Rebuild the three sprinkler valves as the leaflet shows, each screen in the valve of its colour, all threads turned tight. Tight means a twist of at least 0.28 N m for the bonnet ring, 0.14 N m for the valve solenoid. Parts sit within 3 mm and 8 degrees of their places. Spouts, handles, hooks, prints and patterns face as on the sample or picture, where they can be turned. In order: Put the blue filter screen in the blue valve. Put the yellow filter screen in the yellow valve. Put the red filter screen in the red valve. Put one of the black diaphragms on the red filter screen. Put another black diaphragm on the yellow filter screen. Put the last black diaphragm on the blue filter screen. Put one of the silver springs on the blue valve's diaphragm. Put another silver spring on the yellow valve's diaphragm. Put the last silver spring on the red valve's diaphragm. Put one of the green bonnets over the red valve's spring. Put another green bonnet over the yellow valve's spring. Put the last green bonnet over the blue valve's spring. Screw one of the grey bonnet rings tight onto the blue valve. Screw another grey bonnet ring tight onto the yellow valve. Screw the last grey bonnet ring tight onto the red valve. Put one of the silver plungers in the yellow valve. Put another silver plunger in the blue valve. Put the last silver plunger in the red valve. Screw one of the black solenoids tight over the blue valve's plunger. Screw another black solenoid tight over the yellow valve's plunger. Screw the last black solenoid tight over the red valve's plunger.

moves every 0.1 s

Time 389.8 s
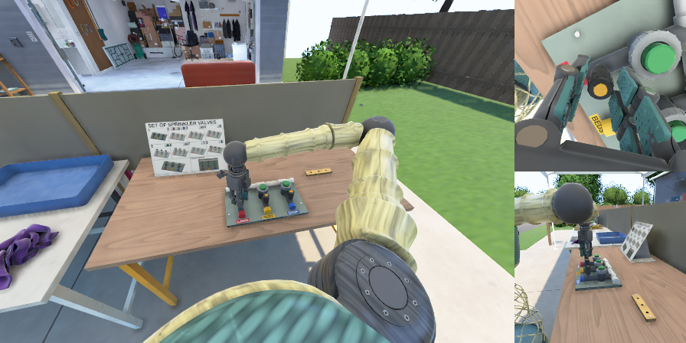C541 R481641370499600500541500591035e600572384 E459541

R499499500500449500500e498501501
R499500500500448500500
R500501500501448500500
R500500500501448500500e502501500
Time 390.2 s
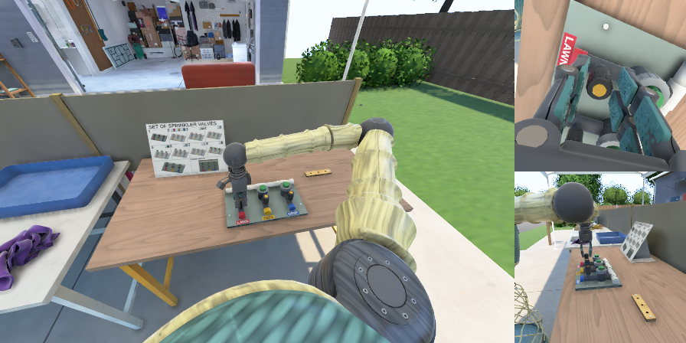C541 R481643370500600500464500593035e600574384 E459541

R500499499500449500500
R500500499500449500500
R500499500500448500500
R500500500500448500500e501502500
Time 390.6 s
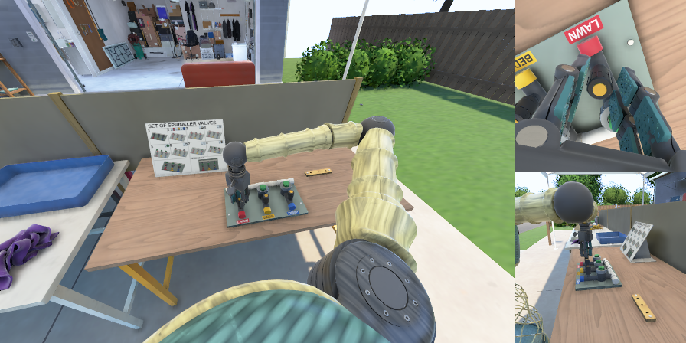C541 R481642370500600500409500541035e600572384 E459541

R500500500500448500500
R500500500501448500500
R500499500501449501500e501500499
R500500499500448500500
